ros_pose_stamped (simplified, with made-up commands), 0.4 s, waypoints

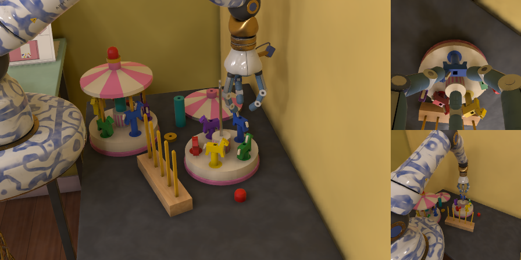R 615 78 143, -2 -6 -100, -3 -100 6, 34, tips 0 -25 147, 22 12 147, -22 13 147. Base. Camera 339 -945 759, 12 83 -55, 98 -18 -4
pose: {position: {x: 0.6149, y: 0.0784, z: 0.1427}, orientation: {x: 0.999, y: -0.017, z: -0.010, w: 0.028}}
gripper: {position: 0.0343}
thumb: {thumb_x: 0.0000, thumb_y: -0.0253, thumb_z: 0.1466}
index: {index_x: 0.0215, index_y: 0.0121, index_z: 0.1466}
middle: {middle_x: -0.0222, middle_y: 0.0125, middle_z: 0.1468}
base: {forward: 0.0000, left: 0.0000, turn_left: 0.000}

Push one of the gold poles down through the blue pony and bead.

pose: {position: {x: 0.6097, y: 0.0803, z: 0.2040}, orientation: {x: 0.999, y: -0.016, z: -0.011, w: 0.028}}
gripper: {position: 0.0259}
thumb: {thumb_x: 0.0000, thumb_y: -0.0203, thumb_z: 0.1466}
index: {index_x: 0.0165, index_y: 0.0101, index_z: 0.1466}
middle: {middle_x: -0.0172, middle_y: 0.0105, middle_z: 0.1468}
base: {forward: -0.0001, left: 0.0000, turn_left: 0.000}
